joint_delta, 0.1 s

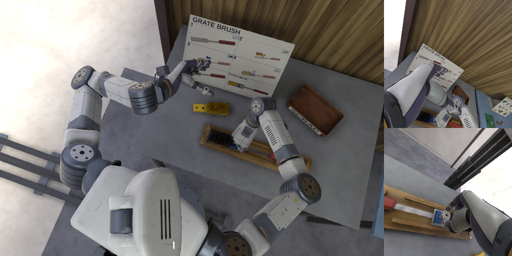R joints 58 26 -77 76 92 -104 -127, 455 -141 73, 0 0 -100, -100 5 0, 12, tips 15 28 124, 15 65 125, 7 45 63, -10 42 56, -22 42 51. L joints 53 37 -38 144 34 -94 139, 478 61 451, 44 -83 -35, -80 -54 27, 96, tips 15 12 123, 21 -106 124, 4 -106 125, -13 -107 122, -28 -104 102. Torso joints 838. Base. Camera 121 -81 1300, 22 12 -97, 50 -86 1

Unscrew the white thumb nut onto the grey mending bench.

R502501507494506502511488t501512497i502488497m500499500r500500500l500500500
